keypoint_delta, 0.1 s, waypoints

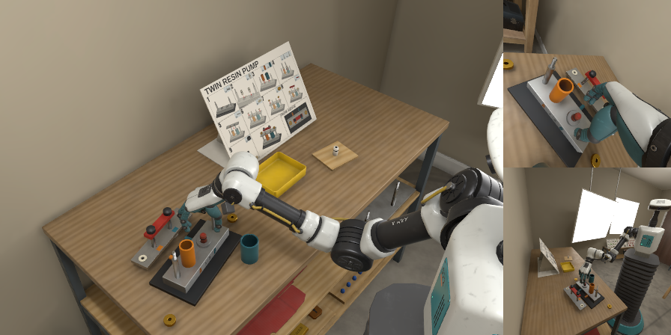R -130 958 846, 0 100 0, -99 0 11, 61, tips 15 9 124, 24 85 126, 7 85 126, -9 40 66, -21 39 59. Base. Camera 1061, 0 66 75, 100 0 0

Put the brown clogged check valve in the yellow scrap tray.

R499505500485500501516500499t500512500i500490500m500488500r500500500l500500500
